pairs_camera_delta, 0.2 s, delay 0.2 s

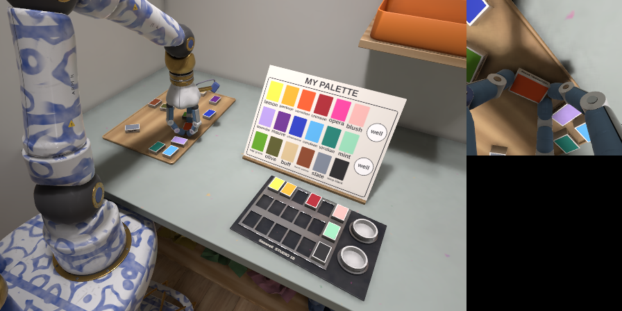R -133 -74 882, -3 76 65, -9 64 -76, 30, tips 0 -45 147, 10 7 147, -10 7 146. Base. Camera 540, 4 -77 -64

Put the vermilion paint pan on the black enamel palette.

position x=+18 y=-1 z=-35 rotation rx=+0.0 ry=+2.8 rz=+2.2 grip=-15 thumb thumb_x=+0 thumb_y=+7 thumb_z=-1 index index_x=-1 index_y=-4 index_z=-1 middle middle_x=+2 middle_y=-5 middle_z=-2
